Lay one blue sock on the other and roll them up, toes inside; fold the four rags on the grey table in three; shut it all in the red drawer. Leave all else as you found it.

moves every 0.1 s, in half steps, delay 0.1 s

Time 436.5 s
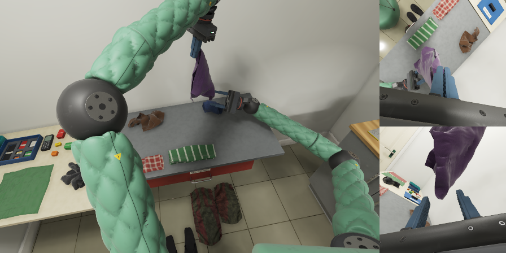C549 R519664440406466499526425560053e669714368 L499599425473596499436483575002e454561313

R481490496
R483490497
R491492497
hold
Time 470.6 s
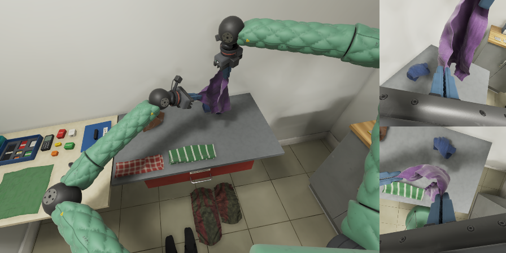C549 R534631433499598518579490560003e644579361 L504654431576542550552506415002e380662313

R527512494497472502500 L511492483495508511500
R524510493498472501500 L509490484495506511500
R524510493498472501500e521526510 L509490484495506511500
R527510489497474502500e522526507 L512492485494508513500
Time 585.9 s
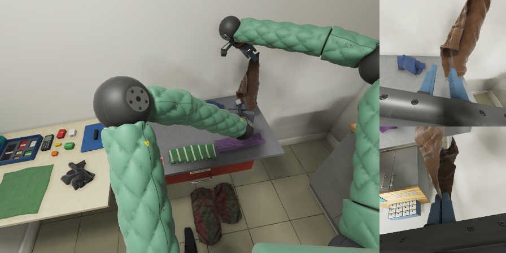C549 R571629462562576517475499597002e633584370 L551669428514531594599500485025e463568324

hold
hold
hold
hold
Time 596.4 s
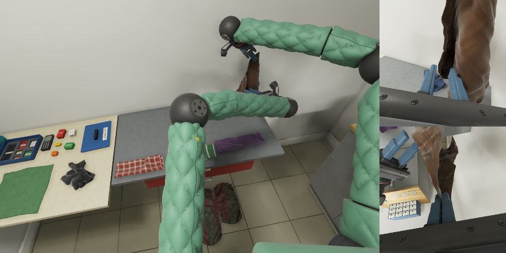C549 R571629462562576517475499597002e633584370 L564664449441517579580527554025e495601350

hold
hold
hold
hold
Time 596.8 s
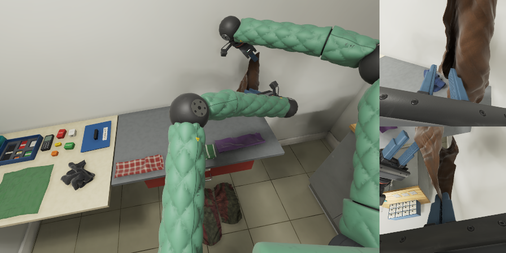C549 R571629462562576517475499597002e633584370 L564664449441517579580527554025e495601350

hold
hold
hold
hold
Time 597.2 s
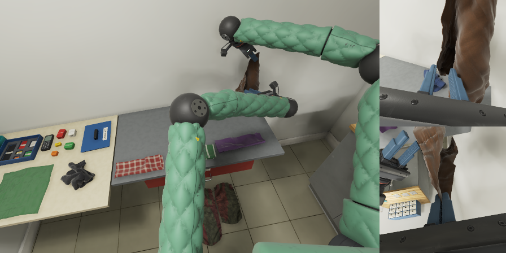C549 R571629462562576517475499597002e633584370 L564664449441517579580527554025e495601350

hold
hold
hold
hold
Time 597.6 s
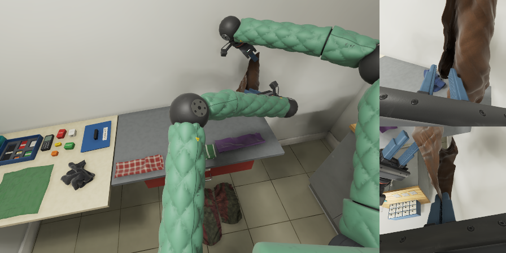C549 R571629462562576517475499597002e633584370 L564664449441517579580527554025e495601350

L493498500
L489498502
L487498506
L487498509
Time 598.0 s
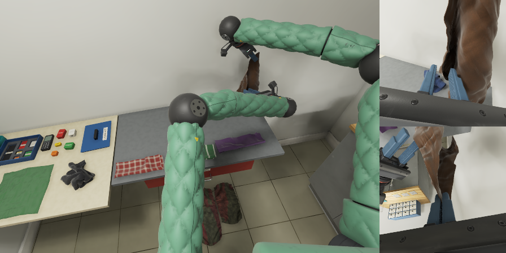C549 R571629462562576517475499597002e633584370 L563664450441517579580527554025e494602350

L488500511
L489500512
L489500512e507516507
L488500511
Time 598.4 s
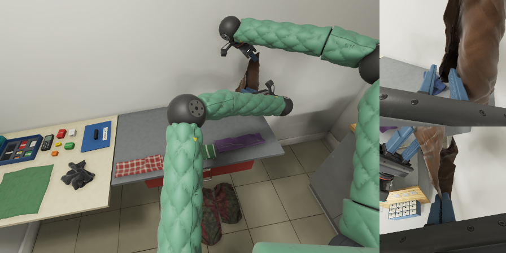C549 R571629462562576517475499597002e633584370 L560665453441517579580527554025e493603350

L492500503
L496504498
L499504496
L498502494
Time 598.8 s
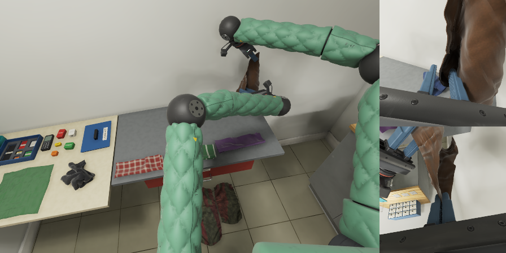C549 R571629462562576517475499597002e633584370 L559666454441517579580527554025e492603350

L497500495
hold
hold
hold
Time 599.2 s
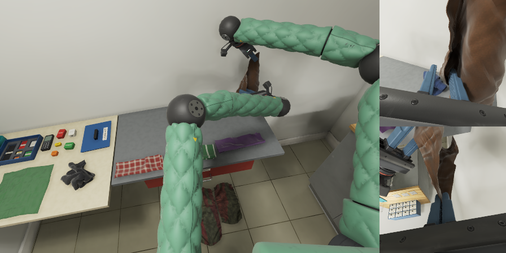C549 R571629462562576517475499597002e633584370 L559667454441517579580527554025e492603351

hold
hold
hold
hold
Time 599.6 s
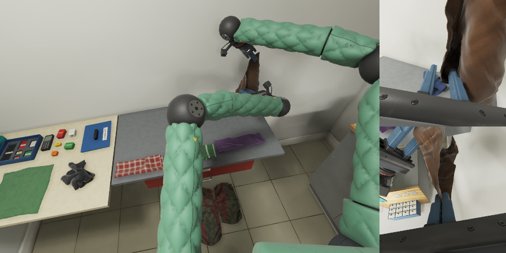C549 R571629462562576517475499597002e633584370 L559667454441517579580527554025e492603351

hold
L498498497500500500493
L498498497500500500487
L498498497
L498498497500500500495
hold
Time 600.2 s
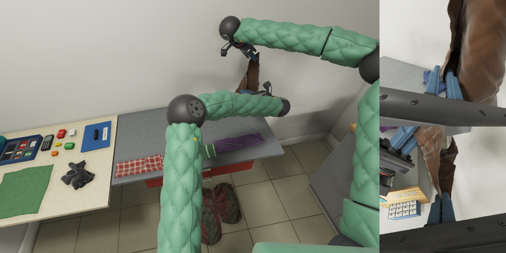C549 R571629462562576517475499597002e633584370 L559667453441517579580527553012e492603351

L498496497500500500504
hold
L499496496500500500495
hold
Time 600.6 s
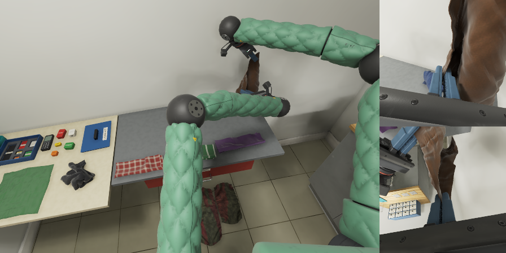C549 R571629462562576517475499597002e633584370 L559667453441517579580527553006e492603351

hold
hold
hold
hold
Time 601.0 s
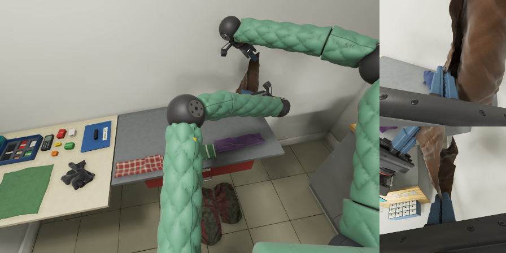C549 R571629462562576517475499597002e633584370 L559668453441517579580527553002e492603351

hold
hold
hold
hold
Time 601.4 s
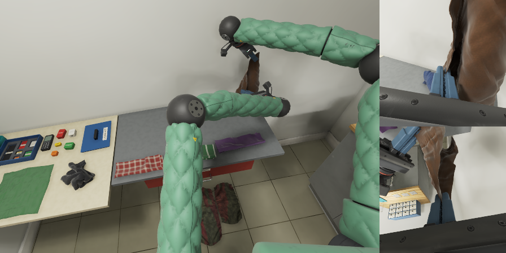C549 R571629462562576517475499597002e633584370 L559668453441517579580527553002e492603351

hold
R492496496 L491496497501512497500
R486496493499502503500 L484494494503524493500
R482494491498502504500 L478492493501530490500
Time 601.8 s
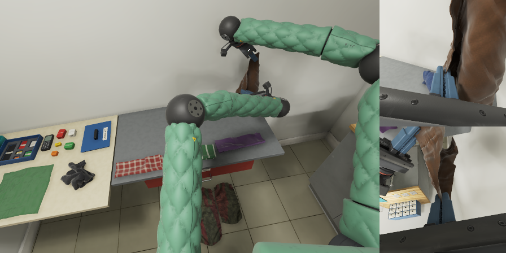C549 R571629462562576517475499597002e633584370 L558668453444518581582527551002e490602350

R482494491499500506500 L482492491501530490500
R484496491 L484494491502530492500
R487496492499500503500 L486494493502530492500
R486496493498502504500 L484492491499530491500
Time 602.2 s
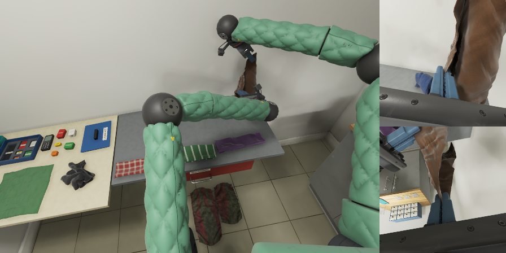C549 R567629460560578516475499597002e632584370 L554667452465520592593520531002e474598348

R483496492499502506500 L483492489499530491500e434502491
R483496492 L482492491502528492500
R484494491499500503500 L483492489502528492500
R484494491501500504500 L485494488502530492500
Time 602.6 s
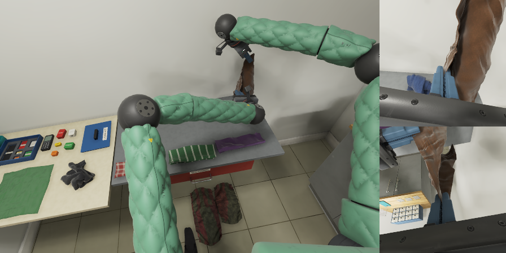C549 R564629459558580515476499597002e631584371 L551666450487521597598514510002e458596344

R484496491501500504500 L483492489502530492500
R483496489499500506500 L482494491500528493500
R482496491499502506500 L480496492499528496500
R481498489499502506500 L478496493499530496500
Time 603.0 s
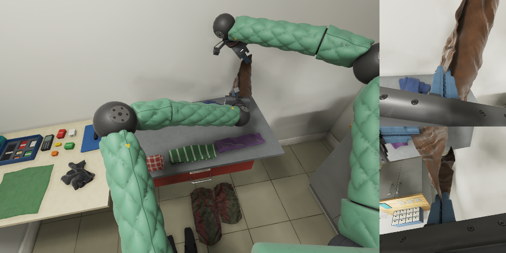C549 R560629458555582515475499597002e630584371 L547665448509521597599508489002e442598340

R478498488499500506500 L476496492501530494500
R479498490499500506500 L474496491501528494500
R481498489499502506500 L476496489499528496500
R481498489499502506500 L478496488499528496500
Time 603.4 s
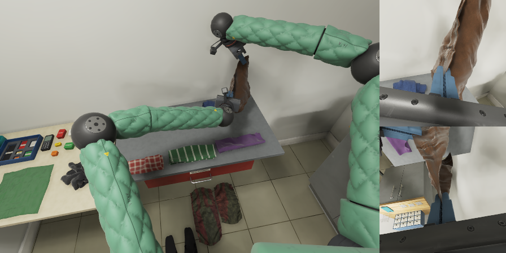C549 R556629456551585514476499597002e629585372 L542665447531520593595505468002e426604335

R481498489499500506500 L476494489501530497500
R479498490499500506500e476502507 L476496489501530497500
R479498490499502506500e472494502 L476496489501528494500
R479498487499502506500e472494502 L475494488501528494500
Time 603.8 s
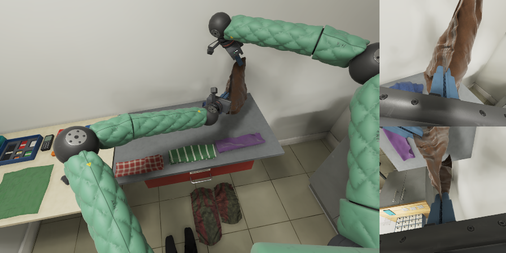C549 R552629455548587513476499597002e628584372 L538665445551519584585503448002e412612330

R479498487499500506500e473498503 L473494489499528496500
R478498488498500508500e476504507 L473496492499528498500
R478498488498502508500 L473496492500528500500
R479498490499502506500 L473496492500526500500
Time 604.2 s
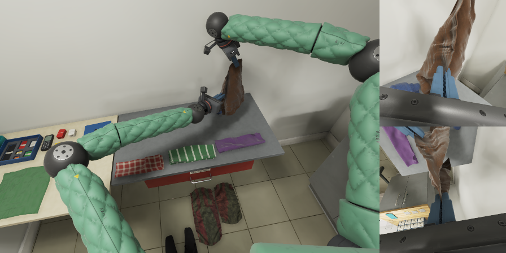C549 R547629453543589511477499597002e626581370 L532664443567518572573500432002e400623326

R479500490497500507500 L469496494498526501500
R478500488498500508500 L471496493498526501500
R481500489500502507500 L471494493501526502500
R481498489499502506500 L474496491501526502500
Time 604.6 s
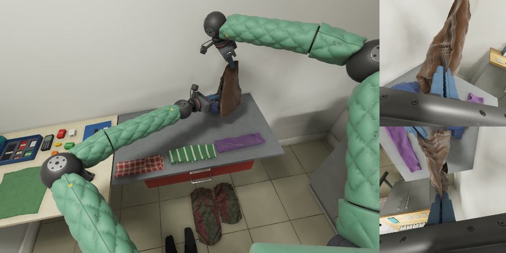C549 R542630451539592510478499597002e625582371 L525664442580519557558500419002e393633323

R479500490497500507500 L471496493498526501500
R479500490498500508500 L471496493498526501500
R481500489500502507500 L473494492498524501500
R487498492 L484496494500514500500
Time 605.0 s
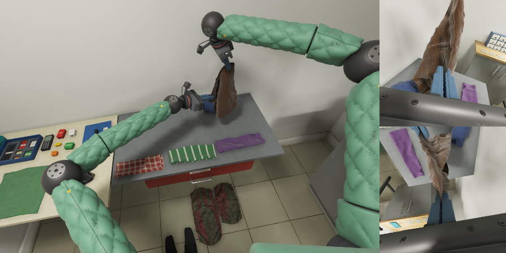C549 R537631449534594509478499598002e624583371 L519664441589520540541500409002e390640321

R497496495
R502496496498500501500 L501498497500502500500
hold
R502498499
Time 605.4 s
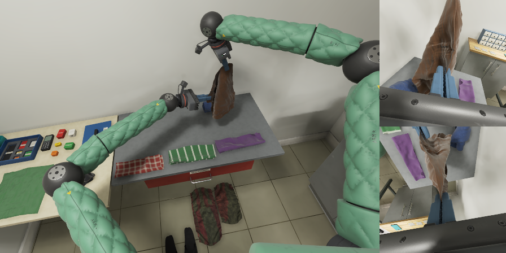C549 R536631448532594508479499598002e624583372 L517664440592520534535500406002e389643321

hold
hold
R502498499 L504496499
R503498498
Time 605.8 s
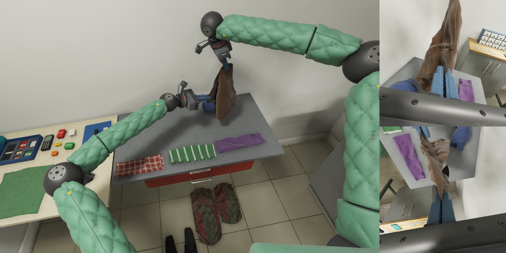C549 R536631448532594508479499598002e623584372 L517664440592521534535500406002e389643321

R503498498
hold
hold
R494500494501500504500 L489496495498502511500
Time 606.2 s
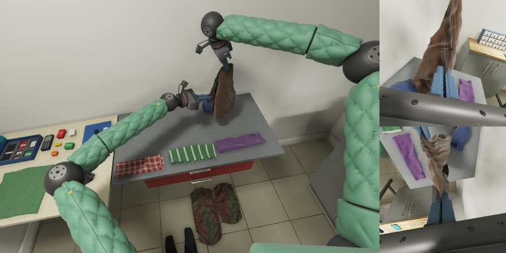C549 R536631448532594508479499598002e624584372 L517664441592521534535500406002e389643322

R487504492499500510500 L476494492494506521500
R489506491499502513500 L468488492493508526500
R487506492497502514500 L468490492493508526500
R486506493496500512500 L471492493493508526500
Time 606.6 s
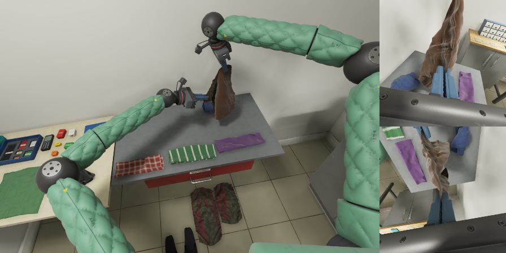C549 R534632447527596507479498598002e626585372 L513663440590532530531501405002e390632320

R484506491498500511500 L469492494492508524500
R486504490498502511500 L468492492492506524500
R486504490498502511500 L467490491493506526500e528450506
R486504490499502513500 L467488491493508526500e531452506
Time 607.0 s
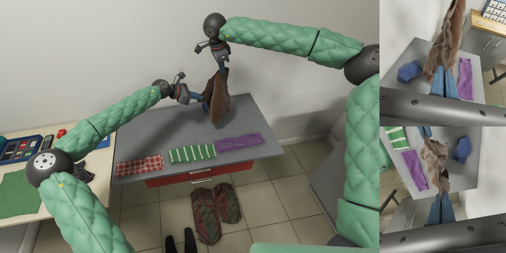C549 R531634446518598505480499598002e627587374 L506662439583550523526501403002e394618318

R487506492499502513500 L467490491493508526500e531462511
R487506492498500511500 L467492493492508524500e531468511
R484506491496500512500 L467490493494506523500
R486508493497502514500 L468482492495504525500
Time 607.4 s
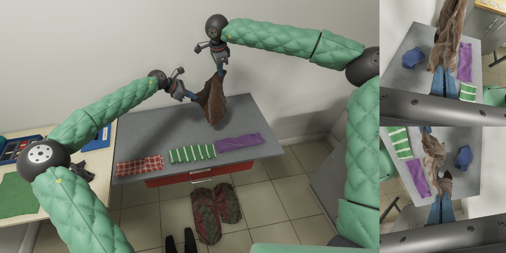C549 R528636445509599504481498598002e630590375 L498660437573566516520500402002e399606317

R486512493497502517500e502522513 L468472492494502528500
R487512492497502517500 L471468493496502529500
R487510492497502517500 L472470494494502528500
R486512493497500517500 L469470494494500528500
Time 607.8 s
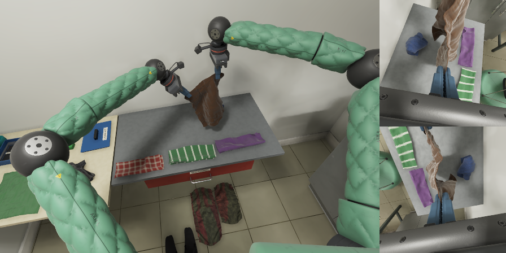C549 R524639443498600501482499598002e633592375 L491656436559580511518500402002e405595315

R486514493497500517500 L469468494496502527500
R487512492497502514500 L468468492496502527500e547464509
R484512491497502514500 L468468492494502528500e548468511
R484510491497502517500 L470466491494500528500e537484516
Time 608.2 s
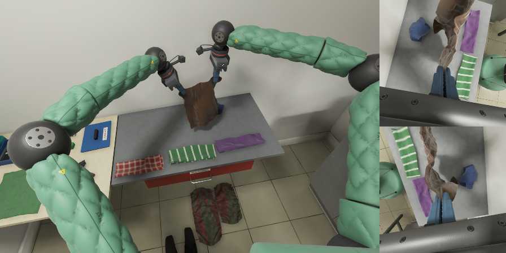C549 R521642442486599498483499598002e637597377 L484650435542590508517500402002e413585313

R488508493497502517500 L471472493496500527500e523502521
R491506494 L481482496e514510522
R495500496499500503500 Le509514521
L495496496500500500500
